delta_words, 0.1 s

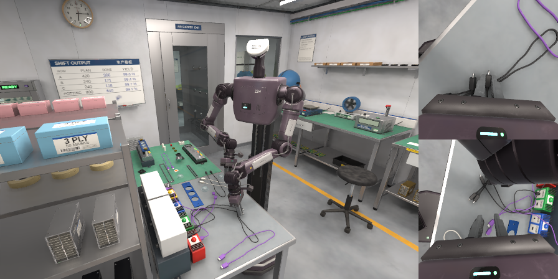R 100 655 1028, -8 89 -45, -67 -38 -63, 26. L 155 774 876, 23 97 -12, -42 -1 -91, 12. Base. Camera 790, -1 36 93, 100 2 0

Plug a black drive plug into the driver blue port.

R left 1 tipaway 0 L left 3 down 4 away 5 tipaway 1 cw 1 close 12 B500500500
